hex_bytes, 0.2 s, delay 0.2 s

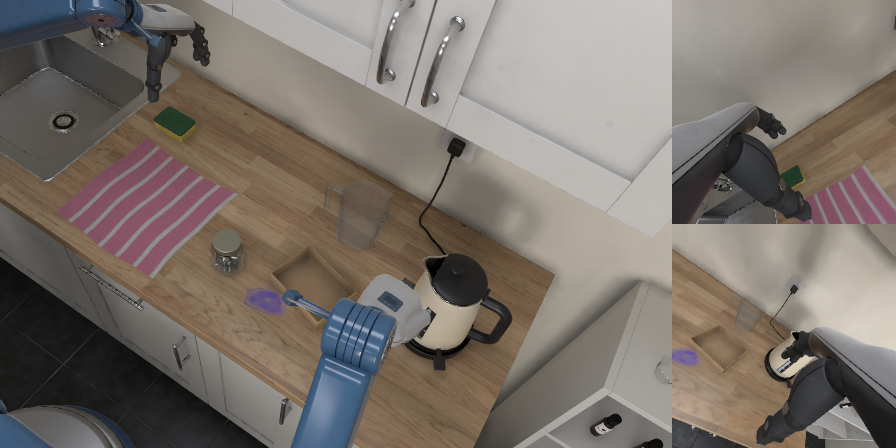R 167 958 423, -1 100 0, 58 0 81, 132, tips 21 -11 176, 34 140 180, 9 145 178, -14 57 94, -30 55 85. L -236 920 982, 4 100 -2, -53 0 -85, 132, tips 21 11 176, 34 -140 178, 9 -144 178, -14 -57 94, -31 -55 85. Camera 1232, 10 83 56, 99 -12 0

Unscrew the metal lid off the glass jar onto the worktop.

98C7F582B7F17FA94C3EC8038588067FE7968018007A680080080080080080080085E8E78F37F290C7DB3B48037A880680081D7FE8008167FF800800800800800800
